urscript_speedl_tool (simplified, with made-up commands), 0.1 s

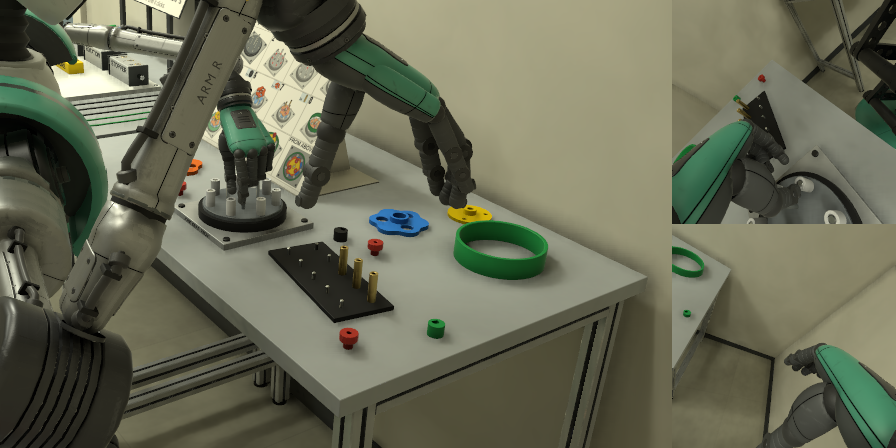R 51 255 636, 0 100 0, 95 0 32, 96, tips 15 -12 123, 21 106 124, 4 106 125, -13 107 122, -28 104 102. L -127 538 1291, -1 100 0, -48 0 88, 15, tips 15 -26 125, 15 -68 126, 6 -43 74, -10 -39 64, -22 -39 58. Base. Camera 1469, 3 41 91, 100 -7 0

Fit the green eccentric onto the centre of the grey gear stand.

right: speedl(in_tool([0.000, 0.000, 0.000, 0.00, 0.00, 0.00]), a=5)
right: rq_move(0)
right: set_thumb([0.000, 0.000, 0.000])
right: set_index([0.000, 0.000, 0.000])
right: set_middle([0.000, 0.000, 0.000])
right: set_ring([0.000, 0.000, 0.000])
right: set_little([0.000, 0.000, 0.000])
left: speedl(in_tool([-0.061, -0.232, -0.020, 0.00, -0.01, -0.58]), a=5)
left: rq_move(215)
left: set_thumb([0.000, 0.000, 0.000])
left: set_index([0.000, 0.000, 0.000])
left: set_middle([0.000, 0.000, 0.000])
left: set_ring([0.000, 0.000, 0.000])
left: set_little([0.000, 0.000, 0.000])
set_base([0.000, 0.000, 0.00])
